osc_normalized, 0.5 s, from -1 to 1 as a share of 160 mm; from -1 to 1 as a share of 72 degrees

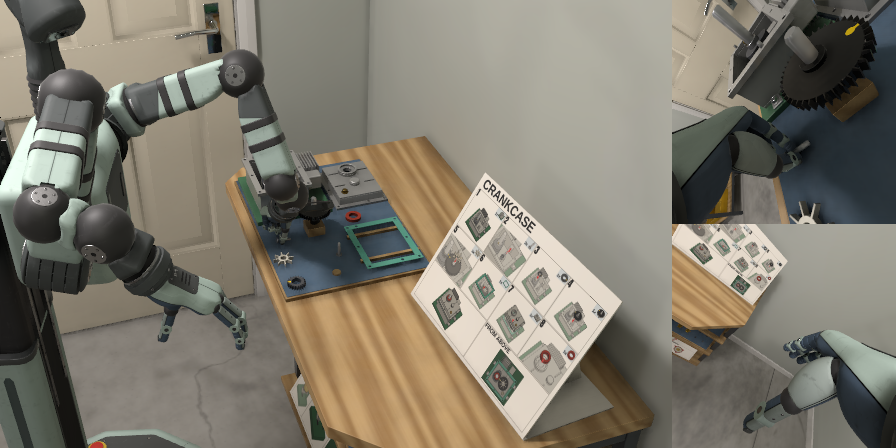R 316 -465 405, 0 0 -100, 100 0 0, 81, tips 13 -10 103, 18 89 104, 3 90 105, -11 90 102. L 411 249 25, 0 0 -100, 40 -92 0, 0, tips 12 -32 104, 14 -47 105, 6 -37 59, -9 -35 52. Base. Camera 442 -1319 1190, 5 81 -58, 100 -6 0

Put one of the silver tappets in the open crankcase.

[0.000, 0.000, 0.000, 0.000, 0.000, 0.000, -1.00, 0.000, 0.000, 0.000, 0.000, 0.000, 0.000, 0.000, 0.000, 0.000, 0.000, 0.000, 0.000, -0.002, -0.002, 0.039, 0.000, 0.000, 0.000, 1.00, 0.000, 0.000, 0.000, 0.000, 0.000, 0.000, 0.000, 0.000, 0.000, 0.000, 0.000, 0.000, 0.000, 0.000, 0.000]
